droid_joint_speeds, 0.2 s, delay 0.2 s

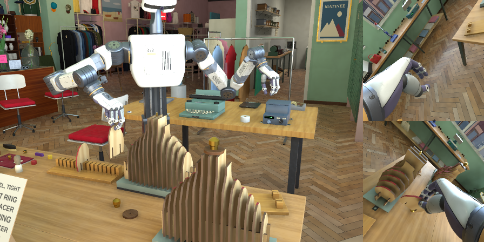R joints 52 54 -48 95 88 -69 -30, 563 -250 297, -1 0 -100, 51 86 -1, 2, tips 15 41 124, 22 59 125, 4 57 124, -10 40 66, -21 39 59. L joints -25 37 66 132 53 -100 11, 284 546 346, 0 0 -100, -88 -47 0, 23, tips 15 -28 124, 23 -66 126, 6 -66 125, -10 -40 66, -22 -39 60. Torso joints 815. Base. Camera 1807 -250 637, -94 20 -26, 21 98 -1

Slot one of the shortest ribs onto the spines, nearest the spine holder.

[0.38, -0.53, -0.09, -0.60, -0.14, -0.15, -0.04, 1.00, 0.000, 0.000, 0.000, 0.000, 0.000, 0.000, 0.000, 0.000, 0.000, 0.000, 0.000, 0.000, 0.000, 0.000, 0.000, 0.00, 0.00, 0.01, 0.00, 0.00, 0.00, 0.00, 0.76, 0.000, 0.000, 0.000, 0.000, 0.000, 0.000, 0.000, 0.000, 0.000, 0.000, 0.000, 0.000, 0.000, 0.000, 0.000, 0.000, 0.000, 0.000, 0.00]
